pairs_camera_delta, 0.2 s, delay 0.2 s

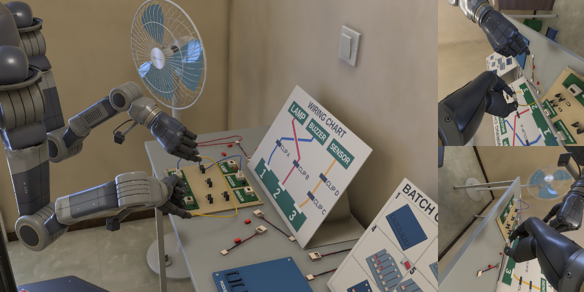R -83 160 1199, 65 54 53, -29 -47 84, 3, tips 15 35 124, 15 60 126, 7 44 65, -10 43 58, -22 41 52. L -60 25 1277, 75 44 49, -28 -46 84, 4, tips 15 -33 124, 16 -58 126, 6 -45 65, -10 -42 57, -22 -41 52. Base. Camera 814, 1 -88 -48

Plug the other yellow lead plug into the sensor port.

R: position x=-34 y=+35 z=+43 rotation rx=-1.4 ry=-2.3 rz=+4.1 grip=-3 thumb thumb_x=+1 thumb_y=+8 thumb_z=-2 index index_x=+1 index_y=-8 index_z=-2 middle middle_x=+0 middle_y=+0 middle_z=+0 ring ring_x=+0 ring_y=+0 ring_z=-1 little little_x=+0 little_y=+0 little_z=+0 | L: position x=-17 y=+12 z=+31 rotation rx=-0.2 ry=-1.1 rz=+1.2 grip=-4 thumb thumb_x=+0 thumb_y=-7 thumb_z=-2 index index_x=+1 index_y=+7 index_z=-2 middle middle_x=+0 middle_y=+0 middle_z=+0 ring ring_x=+0 ring_y=+0 ring_z=+0 little little_x=+0 little_y=+0 little_z=+0 | base forward=+0 left=+0 turn_left=+0.0
